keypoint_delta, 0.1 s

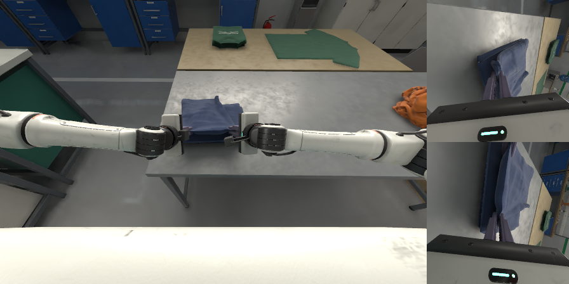R 78 453 379, -23 69 68, -3 -70 71, 8. L -100 453 374, 18 69 70, -3 -71 71, 8. Base. Head 0 55. Camera 523, 0 82 57, 100 0 0

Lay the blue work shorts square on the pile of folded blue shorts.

R501502494500497503500503497 L500502494500503497500497503 E501500
